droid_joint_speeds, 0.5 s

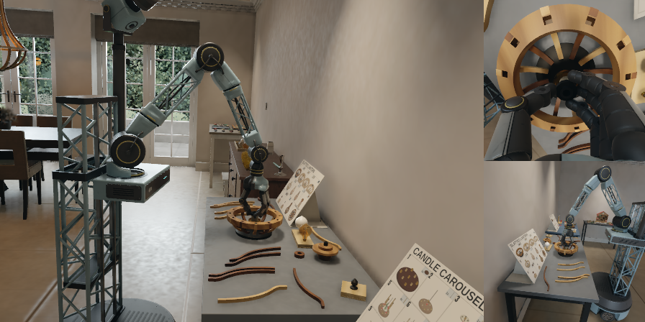R joints -25 35 -5 119 6 26 27, 581 206 102, 0 0 -100, 98 -19 0, 33, tips 0 -25 175, 30 14 175, 0 31 179, -30 14 175. Torso joints 493. Base. Camera 654 -1475 674, -8 98 -20, 99 10 5

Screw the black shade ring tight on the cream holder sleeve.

[-0.39, 0.06, -0.48, -0.02, 0.62, 0.09, 1.44, 0.88, 0.000, 0.000, 0.000, 0.000, 0.000, 0.000, 0.000, 0.000, 0.000, 0.000, 0.000, 0.000, 0.000, 0.000, 0.000, 0.000]
